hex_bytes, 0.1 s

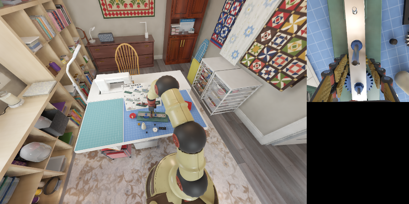R -15 925 598, 0 100 0, -7 0 -100, 49. Camera 988, 0 77 64, 100 0 0

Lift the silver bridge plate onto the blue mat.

800800800800800800CAE
